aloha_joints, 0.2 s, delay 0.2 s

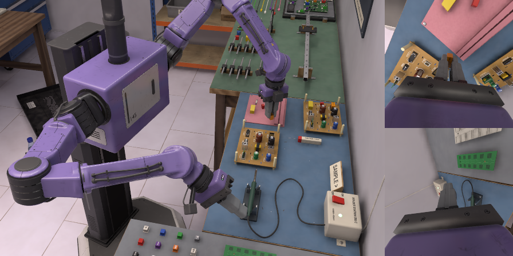R joints 115 70 68 118 52 54 120, 593 -247 953, 74 21 -64, -62 -17 -77, 0. L joints 154 32 6 110 -26 -60 -6, 470 320 864, 0 1 -100, 68 74 0, 12. Torso joints 638. Base. Camera 835 -920 1748, -39 70 -60, 87 49 -1
[2.689, 0.551, 0.110, 1.926, -0.449, -1.051, -0.102, 0.12, 2.010, 1.226, 1.186, 2.060, 0.902, 0.951, 2.086, 0.00, 0.638, 0.000, 0.000, 0.000]

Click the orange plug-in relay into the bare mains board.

[2.497, 0.534, 0.358, 1.825, -0.515, -1.114, -0.392, 0.00, 2.011, 1.226, 1.186, 2.061, 0.901, 0.951, 2.086, 0.00, 0.638, 0.000, 0.000, 0.000]
